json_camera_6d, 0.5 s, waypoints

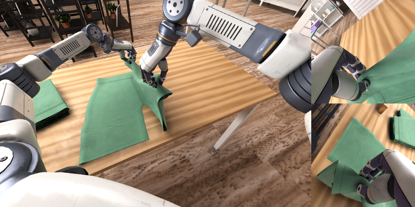R 9 -71 473, 21 58 79, -93 37 -3, 2, tips 15 41 123, 21 57 125, 4 58 124, -12 54 122, -28 55 109. L -131 -223 730, 19 53 82, -83 54 -15, 1, tips 16 -42 122, 20 -57 125, 4 -57 124, -13 -54 122, -28 -56 109. Base. Head 22 50. Camera 542, 0 -64 -77
{"right": {"position": [0.009, -0.071, 0.473], "rotation": [0.311, 0.729, -0.611, -0.928, 0.371, -0.029], "gripper": 0.002, "thumb": [0.015, 0.041, 0.123], "index": [0.021, 0.057, 0.125], "middle": [0.004, 0.058, 0.124], "ring": [-0.012, 0.054, 0.122], "little": [-0.028, 0.055, 0.109]}, "left": {"position": [-0.131, -0.223, 0.730], "rotation": [0.525, 0.654, -0.545, -0.829, 0.537, -0.153], "gripper": 0.001, "thumb": [0.016, -0.042, 0.122], "index": [0.020, -0.057, 0.125], "middle": [0.004, -0.057, 0.124], "ring": [-0.013, -0.054, 0.122], "little": [-0.028, -0.056, 0.109]}, "base": [0.000, 0.000, 0.000], "head": [0.383, 0.872]}

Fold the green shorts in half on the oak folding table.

{"right": {"position": [-0.021, -0.062, 0.463], "rotation": [0.315, 0.725, -0.612, -0.923, 0.385, -0.019], "gripper": 0.000, "thumb": [0.016, 0.048, 0.120], "index": [0.020, 0.051, 0.123], "middle": [0.004, 0.055, 0.124], "ring": [-0.012, 0.054, 0.122], "little": [-0.028, 0.055, 0.109]}, "left": {"position": [-0.148, -0.218, 0.724], "rotation": [0.511, 0.660, -0.551, -0.834, 0.537, -0.130], "gripper": 0.000, "thumb": [0.016, -0.048, 0.120], "index": [0.021, -0.053, 0.123], "middle": [0.004, -0.056, 0.124], "ring": [-0.013, -0.054, 0.122], "little": [-0.028, -0.057, 0.109]}, "base": [0.000, 0.000, 0.000], "head": [0.383, 0.872]}
